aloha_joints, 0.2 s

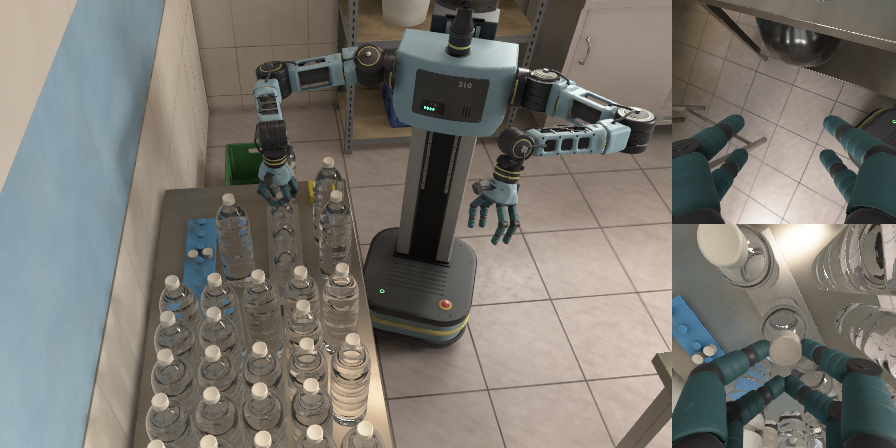R joints 61 73 -54 100 83 -100 -59, 455 -393 231, 0 0 -100, 12 99 0, 22, tips 18 -18 130, 19 21 131, -19 5 126, -19 -5 126. L joints 104 55 -95 122 79 -78 109, 484 161 294, 41 -7 -91, -70 -66 -27, 71, tips 19 43 131, 19 -44 131, -19 -44 131, -19 44 131. Torso joints 682. Base. Camera 1561 41 1371, -67 -16 -72, -25 97 1
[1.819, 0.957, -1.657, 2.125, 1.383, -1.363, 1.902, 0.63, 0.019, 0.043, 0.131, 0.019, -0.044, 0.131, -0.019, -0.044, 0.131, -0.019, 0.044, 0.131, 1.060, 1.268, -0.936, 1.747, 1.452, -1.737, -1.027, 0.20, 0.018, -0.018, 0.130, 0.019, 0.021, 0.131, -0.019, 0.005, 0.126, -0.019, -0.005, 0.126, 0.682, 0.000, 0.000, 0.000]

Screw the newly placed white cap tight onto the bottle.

[1.817, 0.950, -1.658, 2.117, 1.384, -1.363, 1.900, 0.63, 0.019, 0.043, 0.131, 0.019, -0.043, 0.131, -0.019, -0.043, 0.131, -0.019, 0.044, 0.131, 1.044, 1.280, -0.942, 1.735, 1.450, -1.713, -0.675, 0.07, 0.018, 0.010, 0.115, 0.019, -0.023, 0.103, -0.019, -0.022, 0.106, -0.019, 0.021, 0.106, 0.682, 0.000, 0.000, 0.000]
